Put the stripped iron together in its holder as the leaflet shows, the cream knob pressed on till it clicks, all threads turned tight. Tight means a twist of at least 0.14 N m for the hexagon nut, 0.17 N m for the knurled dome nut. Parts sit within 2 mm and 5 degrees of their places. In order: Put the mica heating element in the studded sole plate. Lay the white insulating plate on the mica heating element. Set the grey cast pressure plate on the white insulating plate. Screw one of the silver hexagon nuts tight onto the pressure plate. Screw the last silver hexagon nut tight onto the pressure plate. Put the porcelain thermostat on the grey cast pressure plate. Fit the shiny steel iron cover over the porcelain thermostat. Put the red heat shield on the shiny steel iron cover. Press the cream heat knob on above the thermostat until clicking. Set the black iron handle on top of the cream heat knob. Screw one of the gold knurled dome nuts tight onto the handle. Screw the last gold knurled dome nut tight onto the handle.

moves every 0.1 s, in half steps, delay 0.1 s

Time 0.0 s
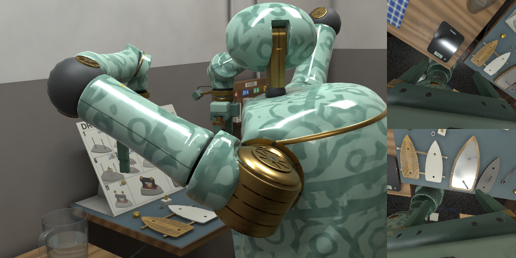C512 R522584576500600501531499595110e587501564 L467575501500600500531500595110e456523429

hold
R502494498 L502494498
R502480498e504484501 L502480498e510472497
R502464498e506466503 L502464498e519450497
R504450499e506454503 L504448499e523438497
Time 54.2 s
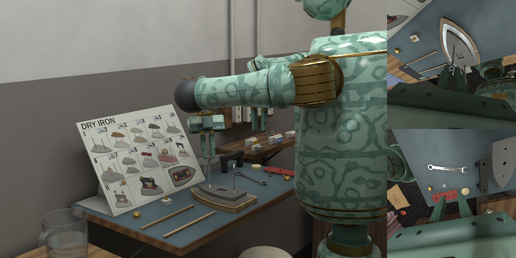C512 R558591660500600500426500567029e621534695 L510601601506592462599500515013e499544551

L500552500
L500562500
L502562499
L502554499
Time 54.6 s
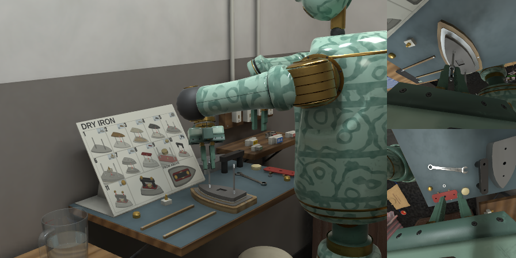C512 R558591660500600500426500567029e621534695 L510611602506592461599500515013e501550552

L500542500
L500522500
hold
hold
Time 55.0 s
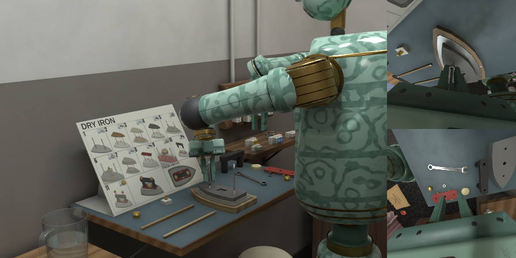C512 R558591660500600500426500567029e621534695 L510620602506592462599500515013e503556552

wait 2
L502502499
L502506499
L500510500
L500512500
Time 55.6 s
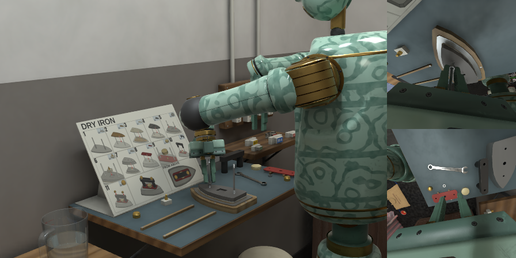C512 R558591660500600500426500567029e621534695 L511621602506592462599500515013e503556552

L502510499
L502506499
hold
L500500500
hold
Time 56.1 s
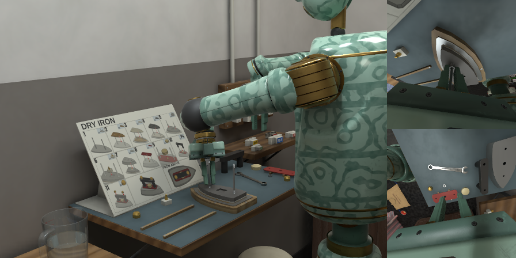C512 R558592660500600500426500567029e621534695 L510622602506592462599500515012e503557552

hold
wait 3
L500500500500534500500
L499500498500572500500
L497502499501598502500
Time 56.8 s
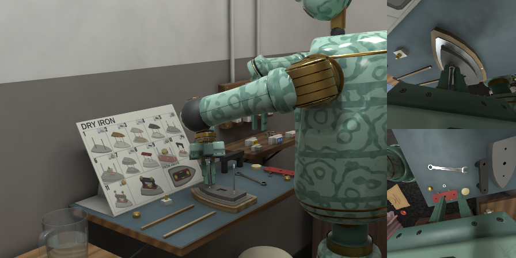C512 R558591660500600500426500567029e621534695 L510622602503592461600500507012e503556553

L497502502500608500500
L497502502500612500500e488456500
L497502502500614500500
L498502501499616498500
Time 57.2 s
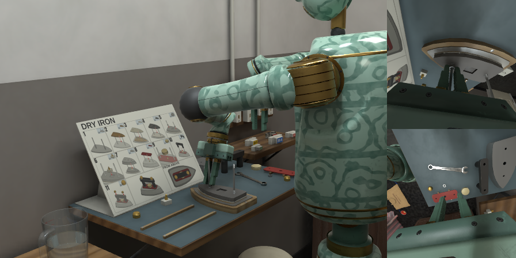C512 R558591659500600500426500567029e621534695 L509622602475592470578501437012e502549554

L498502501499614498500
L499502503499614498500
L499502503498614501500
L501502502498614501500
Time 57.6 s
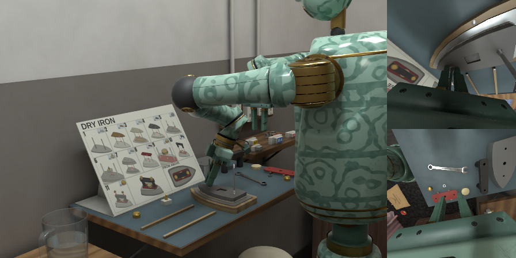C512 R558591660500600500426500567029e621534695 L509622603461592499506501400012e497542547

L501502502497614499500
L503502501497614499500
L503502501500614500500
L504502500500614500500
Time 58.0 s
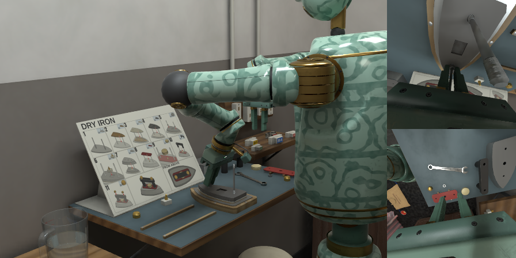C512 R558591660500600500426500567029e621534695 L510622604472592528430500429012e492537535

L503502498500612500500
L505502497498602501500e497458488
L502502496498590501500
L502502496500582500500
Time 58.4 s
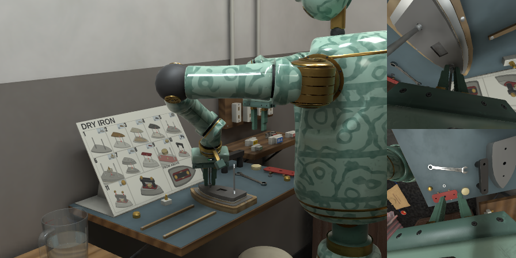C512 R558592660500600500426500567029e621534695 L511622604501592539400501500012e490531526

L501502497501578502500
L501502497501576502500e499526498
L501502497501578502500e498546497
L501502497500586500500
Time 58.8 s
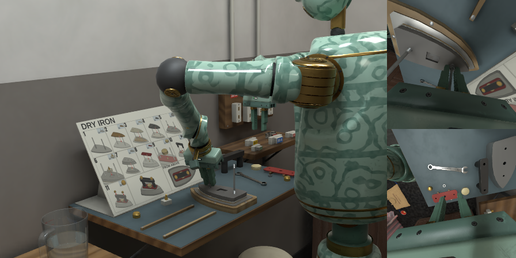C512 R558591660500600500426500567029e621534695 L511622604522592533416500555012e490530527

L500502496500596500500
L501502495500604500500
L501500495501610502500
L500500496502604499500
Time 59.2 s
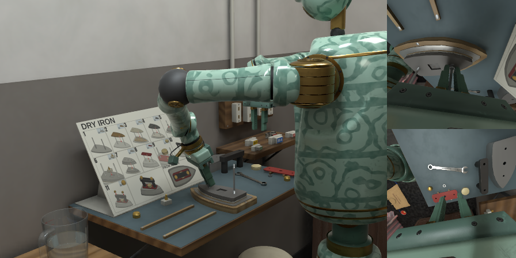C512 R558591660500600500426500567029e621534695 L512622603537592511470501595012e491537534

L501500497502590499500
L499500498502556499500
hold
hold
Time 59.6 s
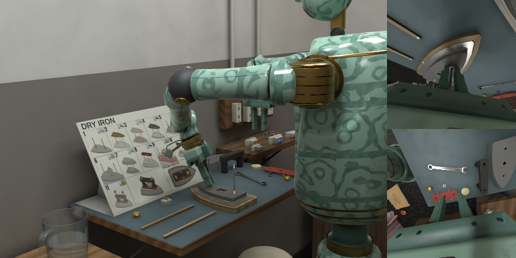C512 R558591660500600500425500567029e621534695 L511622602537592487531501595012e496537546

hold
L500500500500500500511
hold
hold
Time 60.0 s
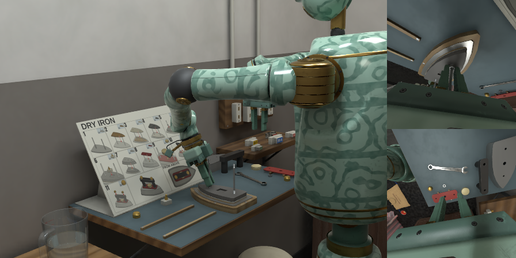C512 R558591660500600500426500567029e621534695 L511622602537592487532500595018e496537547

hold
L500500500500484500500
L501500502501452502500
L501500502500420500500
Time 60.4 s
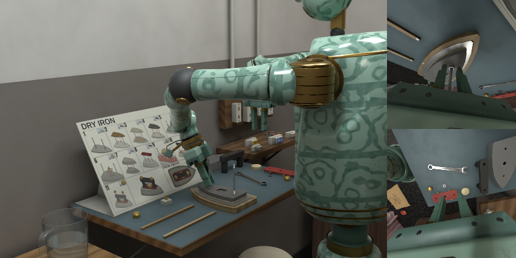C512 R558591660500600500426500567029e621534695 L511623602538592488529500596023e496537546

L499498503500398500500
L499498503500390500500e478492427
L499498503500392500500
L498500501500398500500
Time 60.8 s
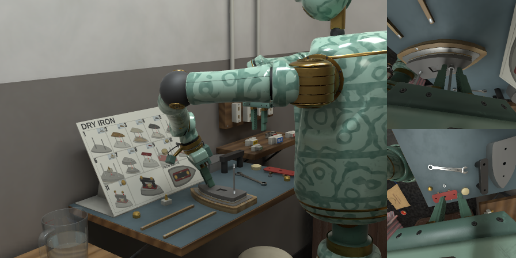C512 R558591660500600500426500567029e621534695 L511623603536592514463500593023e491537532

L498500501500402500500
L498500501499408498500e495500471
L498498501499408498500e496516472
L497500502500406500500
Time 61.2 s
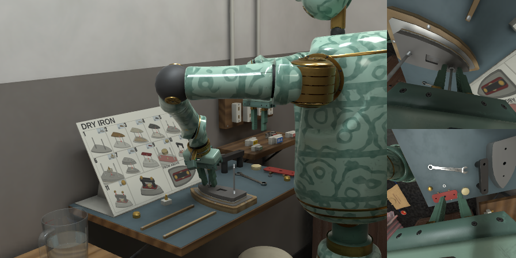C512 R558592660500600500426500567029e621534695 L511623603519592534412500547023e489534524

L497498502501404502500
L496500500498398501500
L496498500500388500500
L496500500501384502500
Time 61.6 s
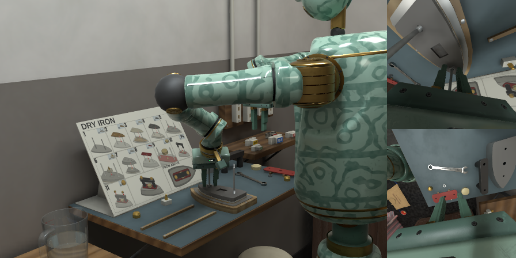C512 R558591660500600500426500567029e621534695 L510623603493592538402500480023e489540523

L495500499499382503500e518524566
L496500498498382501500e522504582
L500500496498382501500e527490586
L499500494498384501500e531480586
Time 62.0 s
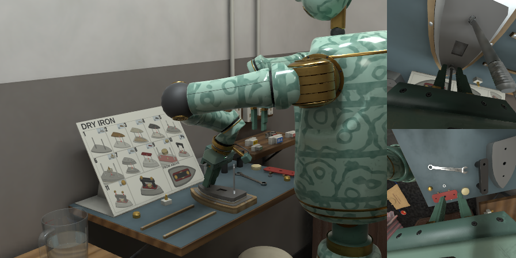C512 R558591660500600500426500567029e621534695 L509623603467592520449501414023e493545535

L500498496499384503500
L501498495498384501500
L504498495500384500500
L502498496500384500500
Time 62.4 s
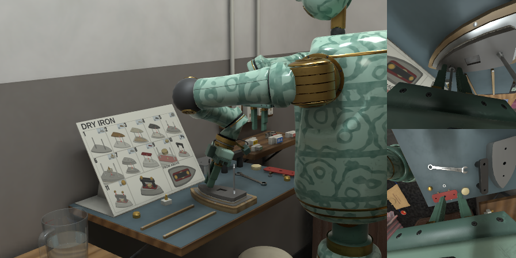C512 R558592660500600500426500567029e621534695 L509623602463592488530500405023e499544550

L505498497500386500500
L505500497500386500500
L503500498498388501500
L503500498498398501500
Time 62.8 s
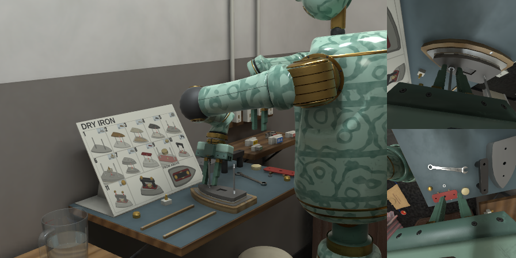C512 R558591660500600500426500567029e621534695 L510623602484592465591500459023e503551554

L503498501500414500500
L502500499500448500500
hold
hold
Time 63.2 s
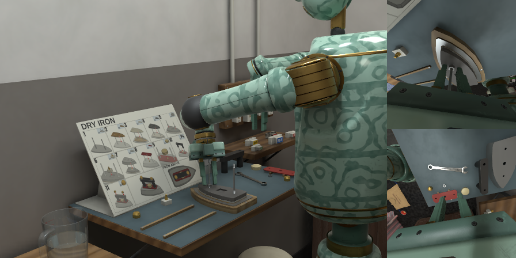C512 R558591660500600500426500567029e621534695 L511623602507592461598500519023e504556553

L500498500
hold
hold
L500500500500500500486
hold
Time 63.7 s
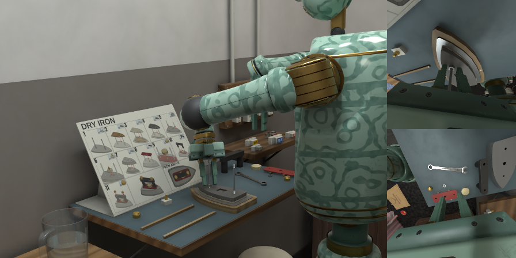C512 R558591660500600500426500567029e621534695 L511623602507592461598500519023e504556553

hold
hold
L500500500502518499496
L499500498502552499500
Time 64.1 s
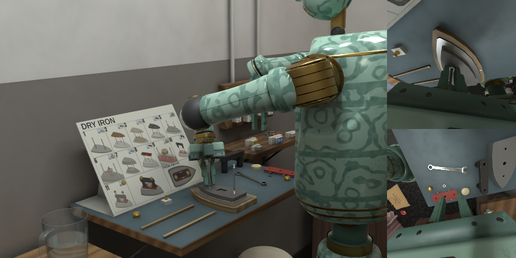C512 R558591660500600500426500567029e621534695 L510623602507592461598500518012e504556553

L497500499500584500500
L497500499500602500500
L496500500500612500500
L497500502502614499500
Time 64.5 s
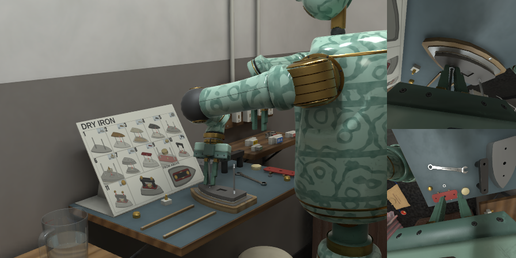C512 R558591660500600500426500567029e621534695 L510623602483592465590500457012e503551555

L497500502500614500500
L497500502500614500500
L497500502500614500500
L498500504499614498500
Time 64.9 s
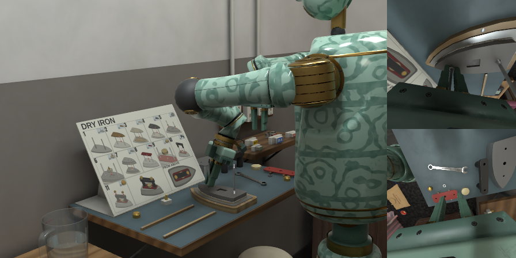C512 R558591660500600500426500567029e621534695 L509623603462592490528501404012e499544551

L499500503499614498500
L499500503500614500500
L499500503500614500500
L501502502498614501500e478474439
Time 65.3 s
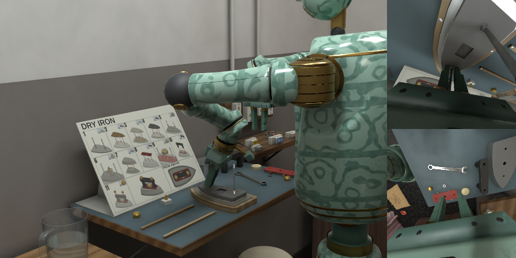C512 R558591660500600500426500567029e621534695 L510623603467592521448501415012e494539540

L501502502498614501500
L503502501500614500500e489464458
L502502499500606500500
L502502499500590500500
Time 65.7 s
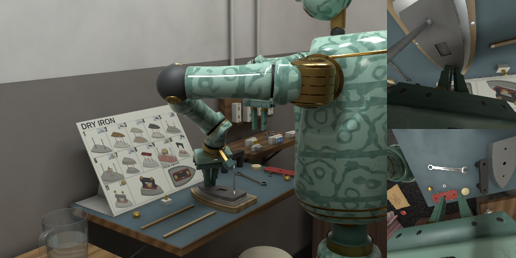C512 R558591660500600500426500567029e621534695 L510623604494592539402501482012e490533528

L501502497498578501500
L501500497499574503500
L502500499501574502500
L502500499500574500500e496542489
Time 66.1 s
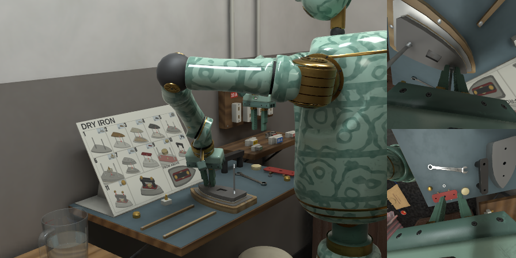C512 R558592660500600500426500567029e621534695 L511623604516592536408500539012e490527529

L502500499500578500500e497556490
L502500499502588499500
L502500496502598499500
L502500496502606499500
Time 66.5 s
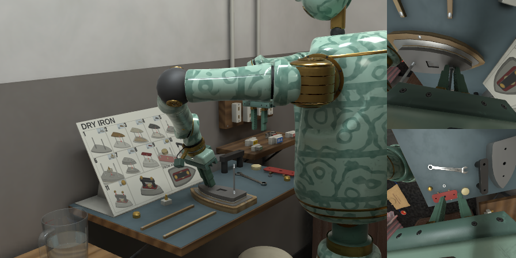C512 R558591660500600500426500567029e621534695 L511623603533592520447501585012e490535529

L502500496502610499500
L502500496503602501500
L501500497503584501500
L502500499502550499500
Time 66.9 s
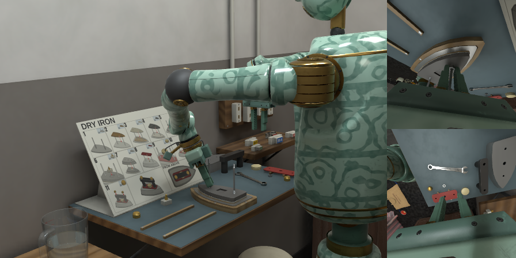C512 R558592660500600500426500567029e621534695 L511623602538592492518501598012e494537542

hold
hold
hold
L502498499500500500511
